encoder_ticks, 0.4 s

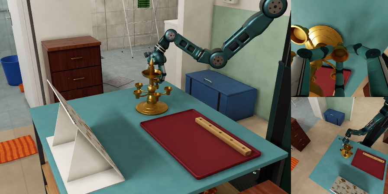R joints 17 35 87 15 -84 164, 596 -124 129, 1 4 -100, -100 -5 -1, 34, tips 0 -25 151, 22 13 152, -22 13 151. Torso joints 722. Base. Camera 809 1338 677, -9 -91 -40, -99 11 -1
2243,2443,3037,2213,1097,3918,34,0,-25,151,22,13,152,-22,13,151,722,0,0,2048

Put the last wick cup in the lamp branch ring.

2243,2433,3020,2214,1124,3911,19,0,-1,139,-10,-1,133,10,0,133,722,0,0,2048
